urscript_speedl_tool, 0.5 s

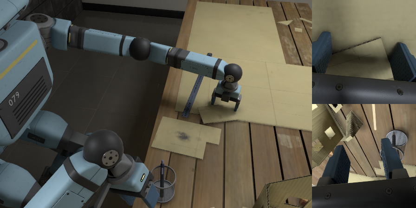R -30 578 298, 41 91 -11, -83 42 36, 50. L 307 805 855, 2 100 5, 92 0 -40, 90. Camera 823, 0 69 73, 100 0 0

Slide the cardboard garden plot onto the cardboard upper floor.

speedl(in_tool([0.000, 0.000, 0.000, 0.00, 0.00, 0.00]), a=5) # right
rq_move(120) # right
speedl(in_tool([-0.005, 0.002, -0.005, 0.00, 0.34, 0.02]), a=5) # left
rq_move(10) # left
